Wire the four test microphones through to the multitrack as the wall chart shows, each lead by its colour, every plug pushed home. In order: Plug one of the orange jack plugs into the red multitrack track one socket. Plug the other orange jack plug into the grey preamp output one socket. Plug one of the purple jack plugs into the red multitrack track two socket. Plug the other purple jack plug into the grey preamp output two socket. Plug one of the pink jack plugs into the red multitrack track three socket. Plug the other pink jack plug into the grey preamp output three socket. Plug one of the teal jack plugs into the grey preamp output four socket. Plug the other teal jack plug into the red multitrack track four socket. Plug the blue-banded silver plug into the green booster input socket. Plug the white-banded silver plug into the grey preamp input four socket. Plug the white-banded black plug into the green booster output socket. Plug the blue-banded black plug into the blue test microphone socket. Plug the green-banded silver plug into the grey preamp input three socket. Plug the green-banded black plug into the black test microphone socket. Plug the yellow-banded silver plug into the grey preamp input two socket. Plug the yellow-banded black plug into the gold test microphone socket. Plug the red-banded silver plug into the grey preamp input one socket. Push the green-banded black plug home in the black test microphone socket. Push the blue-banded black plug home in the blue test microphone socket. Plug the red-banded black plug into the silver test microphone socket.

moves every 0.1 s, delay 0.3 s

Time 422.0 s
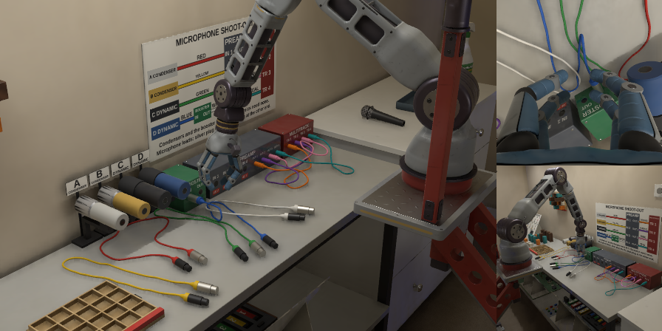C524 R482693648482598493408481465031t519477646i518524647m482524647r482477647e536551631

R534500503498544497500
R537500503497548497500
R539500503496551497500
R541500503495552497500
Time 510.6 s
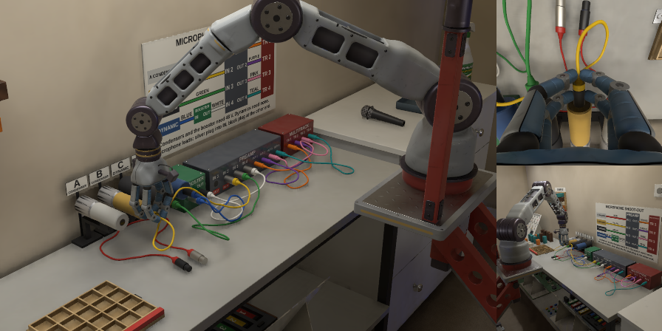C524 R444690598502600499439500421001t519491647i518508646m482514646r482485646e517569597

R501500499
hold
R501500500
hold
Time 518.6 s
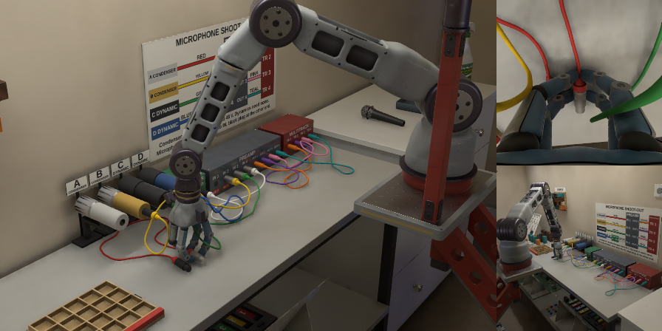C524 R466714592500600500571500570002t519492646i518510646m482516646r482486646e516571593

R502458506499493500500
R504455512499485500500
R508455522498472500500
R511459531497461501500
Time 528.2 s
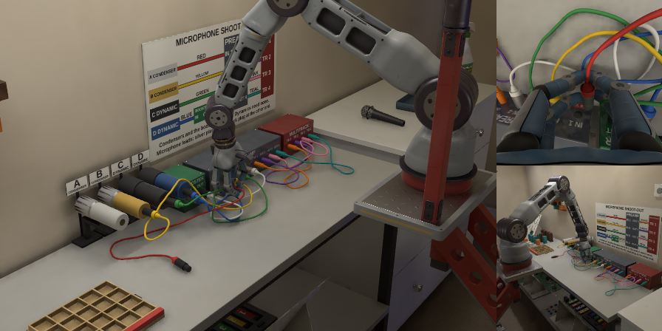C524 R490704663513598517441521422000t519502642i518510647m482527648r482498641e528563632

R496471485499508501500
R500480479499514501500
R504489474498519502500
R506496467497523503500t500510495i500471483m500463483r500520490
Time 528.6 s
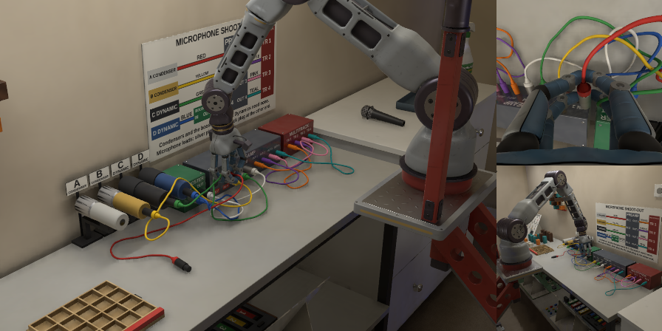C524 R489691660513598516437521425000t519501642i518509647m482523648r482493643e533554628

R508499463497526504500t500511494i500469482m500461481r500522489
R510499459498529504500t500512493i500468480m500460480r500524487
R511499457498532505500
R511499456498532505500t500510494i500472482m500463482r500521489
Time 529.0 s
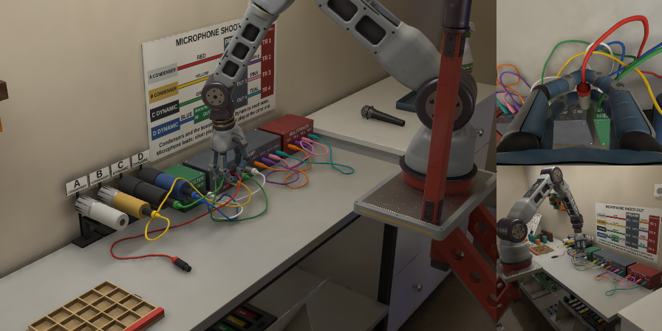C524 R491688649514599510419517444000t519501642i518509647m482522648r482493643e534550624

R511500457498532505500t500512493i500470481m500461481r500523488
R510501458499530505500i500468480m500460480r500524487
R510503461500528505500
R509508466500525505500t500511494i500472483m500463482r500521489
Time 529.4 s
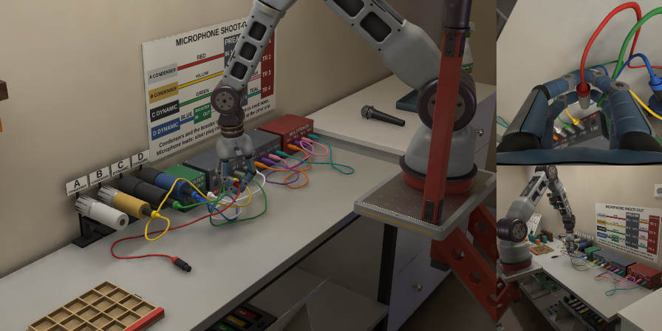C524 R496688628508600501401508491000t519500642i518509647m482522648r482492643e537544615

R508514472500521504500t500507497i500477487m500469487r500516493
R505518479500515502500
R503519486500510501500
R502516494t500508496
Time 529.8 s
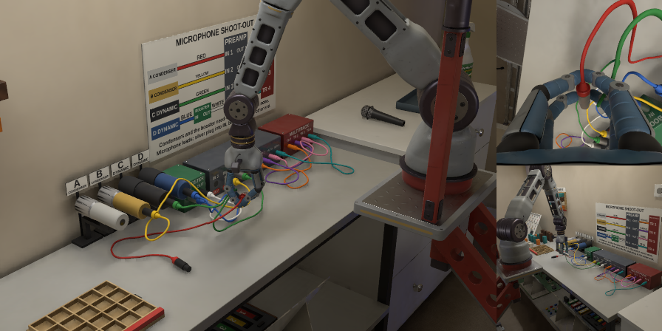C524 R499690615502600500403502524000t519500642i518509647m482522648r482492643e537542609

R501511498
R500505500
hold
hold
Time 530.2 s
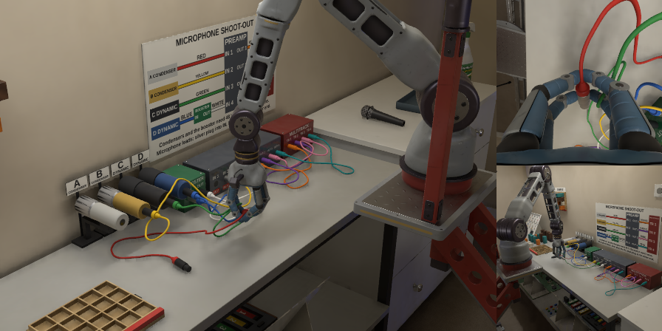C524 R501698610501600500406501535000t519499643i518509647m482522648r482491644e532547605

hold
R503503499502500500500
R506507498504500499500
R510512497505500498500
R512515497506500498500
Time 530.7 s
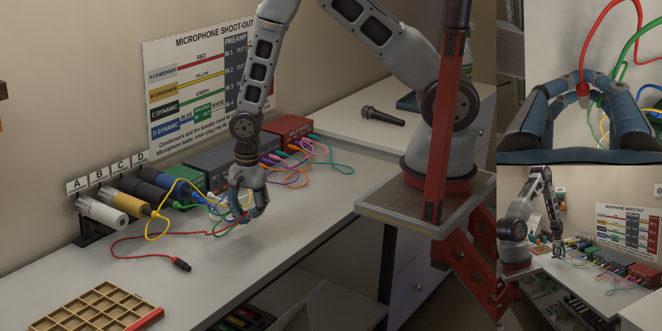C524 R501698610501600500406501535000t519499643i518509647m482522648r482491644e532547605

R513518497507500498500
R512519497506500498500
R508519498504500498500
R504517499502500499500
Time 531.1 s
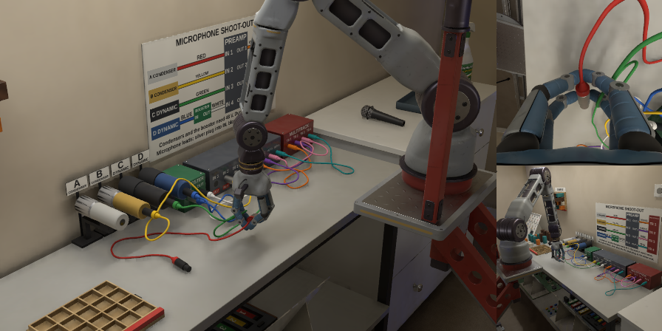C524 R505703609503600506406500535000t519499643i518509647m482522648r482491644e529550602

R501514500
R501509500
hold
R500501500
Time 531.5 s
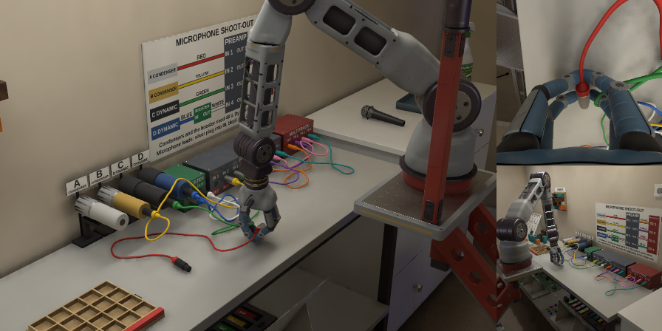C524 R508711608505599513406500535000t519499643i518509647m482522648r482491644e524556599

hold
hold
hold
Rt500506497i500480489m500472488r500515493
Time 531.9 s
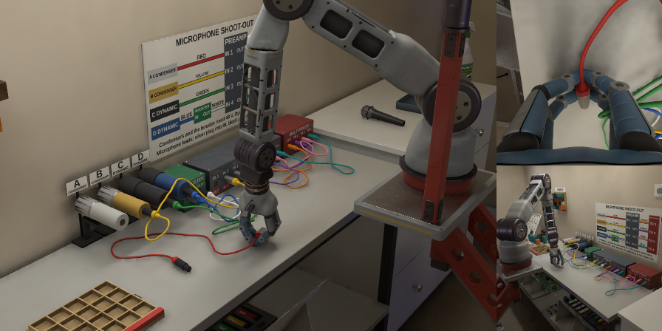C524 R508713608505599513406500535000t519499643i518509647m482522648r482491644e523559599

Rt500493501i500494495m500484493r500503498
Rt500478504i500512499m500500498r500487502
Rt500473504i500520500m500508499r500482502
Rt500480502m500511500r500483501
Ri500512501r500490501
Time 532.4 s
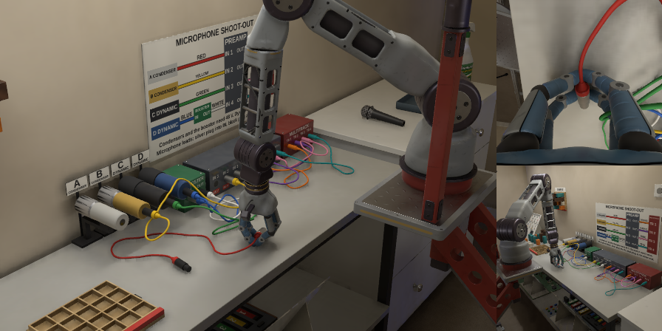C524 R508713609505599513406500535000t519498643i518508647m482521648r482490645e523559599

Rm500503500r500496500
hold
hold
Rr500501500
